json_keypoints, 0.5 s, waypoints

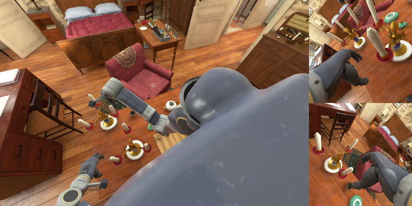R 521 -107 337, 2 1 -100, 100 3 2, 78, tips 15 1 125, 24 94 126, 7 93 125, -10 40 66, -21 39 59. L 302 151 203, 0 0 -100, -86 51 0, 65, tips 15 -6 124, 24 -87 126, 6 -87 125, -10 -40 66, -22 -39 60. Base. Head -45 57. Camera 82 -49 871, 38 -38 -84, -71 -71 0
{"right": {"points": [518.9, -108.1, 456.7, 472.2, -108.4, 335.7, 570.1, -105.1, 337.7], "thumb": [15.1, 0.6, 124.8], "index": [23.7, 93.9, 125.7], "middle": [6.6, 93.3, 125.3], "ring": [-9.8, 40.5, 65.6], "little": [-21.0, 38.9, 59.3]}, "left": {"points": [302.1, 151.6, 323.4, 265.4, 172.8, 203.3, 338.9, 129.4, 203.5], "thumb": [14.8, -6.5, 124.4], "index": [23.9, -86.9, 125.6], "middle": [6.4, -86.7, 125.4], "ring": [-10.2, -40.2, 65.9], "little": [-21.6, -38.8, 59.8]}, "base": [0.0, 0.0, 0.000], "head": [-0.785, 1.001]}

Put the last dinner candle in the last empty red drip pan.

{"right": {"points": [482.0, -198.4, 417.0, 432.5, -198.9, 297.0, 531.8, -198.1, 297.1], "thumb": [15.1, -0.3, 124.7], "index": [23.7, 94.5, 125.6], "middle": [6.6, 94.0, 125.2], "ring": [-9.9, 40.4, 65.6], "little": [-20.7, 38.9, 58.6]}, "left": {"points": [301.7, 151.1, 323.5, 265.0, 172.4, 203.4, 338.7, 128.9, 203.6], "thumb": [14.9, -6.1, 124.4], "index": [23.9, -87.1, 125.6], "middle": [6.4, -86.9, 125.4], "ring": [-10.3, -40.3, 65.1], "little": [-21.3, -38.7, 59.9]}, "base": [-0.1, 0.0, 0.000]}
